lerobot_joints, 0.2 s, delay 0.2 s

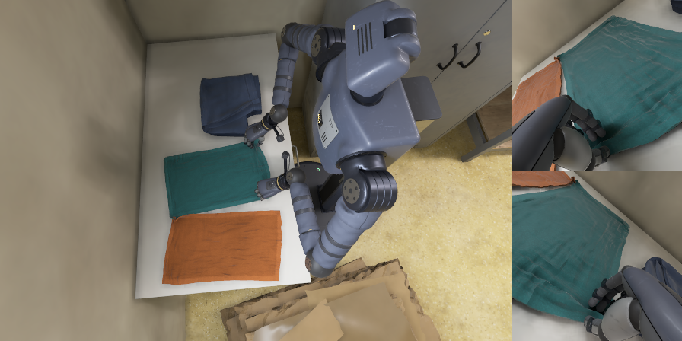R joints 15 54 -78 120 -15 -58 87, 321 -165 817, 2 8 -100, 99 12 3, 13, tips 15 31 125, 21 59 125, 4 59 125, -12 56 122, -27 62 109. L joints 19 31 -89 116 -18 -83 95, 300 46 817, 3 -7 -100, -100 -4 -2, 14, tips 15 -30 125, 21 -58 126, 4 -60 125, -13 -57 122, -28 -60 109. Torso joints 828. Base. Camera 355 383 2025, -2 -33 -94, -99 12 -2
{"right_j1.pos": 14.5, "right_j2.pos": 53.8, "right_j3.pos": -78.2, "right_j4.pos": 120.4, "right_j5.pos": -15.4, "right_j6.pos": -57.6, "right_j7.pos": 86.7, "right_grip.pos": 13, "right_thumb_x.pos": 15.4, "right_thumb_y.pos": 31.5, "right_thumb_z.pos": 124.6, "right_index_x.pos": 20.8, "right_index_y.pos": 59.5, "right_index_z.pos": 125.5, "right_middle_x.pos": 4.4, "right_middle_y.pos": 59.4, "right_middle_z.pos": 124.8, "right_ring_x.pos": -12.4, "right_ring_y.pos": 56.4, "right_ring_z.pos": 122.0, "right_little_x.pos": -27.5, "right_little_y.pos": 61.8, "right_little_z.pos": 108.8, "left_j1.pos": 19.4, "left_j2.pos": 30.9, "left_j3.pos": -88.6, "left_j4.pos": 115.6, "left_j5.pos": -18.4, "left_j6.pos": -82.8, "left_j7.pos": 95.0, "left_grip.pos": 15, "left_thumb_x.pos": 15.2, "left_thumb_y.pos": -30.3, "left_thumb_z.pos": 124.8, "left_index_x.pos": 20.9, "left_index_y.pos": -58.2, "left_index_z.pos": 125.9, "left_middle_x.pos": 4.2, "left_middle_y.pos": -60.4, "left_middle_z.pos": 125.3, "left_ring_x.pos": -12.5, "left_ring_y.pos": -57.0, "left_ring_z.pos": 122.0, "left_little_x.pos": -27.9, "left_little_y.pos": -60.0, "left_little_z.pos": 109.1, "t1.pos": 828.0, "forward.pos": 0.0, "left.pos": 0.0, "turn_left.pos": 0.0}

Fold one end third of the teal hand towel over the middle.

{"right_j1.pos": 15.1, "right_j2.pos": 53.3, "right_j3.pos": -78.1, "right_j4.pos": 119.7, "right_j5.pos": -14.5, "right_j6.pos": -57.4, "right_j7.pos": 86.2, "right_grip.pos": 0, "right_thumb_x.pos": 15.5, "right_thumb_y.pos": 38.8, "right_thumb_z.pos": 124.7, "right_index_x.pos": 20.8, "right_index_y.pos": 50.9, "right_index_z.pos": 125.7, "right_middle_x.pos": 4.4, "right_middle_y.pos": 52.8, "right_middle_z.pos": 125.9, "right_ring_x.pos": -12.5, "right_ring_y.pos": 46.8, "right_ring_z.pos": 121.2, "right_little_x.pos": -27.5, "right_little_y.pos": 55.3, "right_little_z.pos": 108.8, "left_j1.pos": 19.7, "left_j2.pos": 30.8, "left_j3.pos": -88.3, "left_j4.pos": 114.8, "left_j5.pos": -18.0, "left_j6.pos": -82.1, "left_j7.pos": 94.9, "left_grip.pos": 0, "left_thumb_x.pos": 15.3, "left_thumb_y.pos": -39.9, "left_thumb_z.pos": 124.2, "left_index_x.pos": 21.0, "left_index_y.pos": -46.9, "left_index_z.pos": 124.3, "left_middle_x.pos": 4.2, "left_middle_y.pos": -52.7, "left_middle_z.pos": 125.4, "left_ring_x.pos": -12.6, "left_ring_y.pos": -48.4, "left_ring_z.pos": 121.6, "left_little_x.pos": -27.5, "left_little_y.pos": -51.8, "left_little_z.pos": 109.1, "t1.pos": 827.6, "forward.pos": 0.1, "left.pos": 0.0, "turn_left.pos": 0.0}
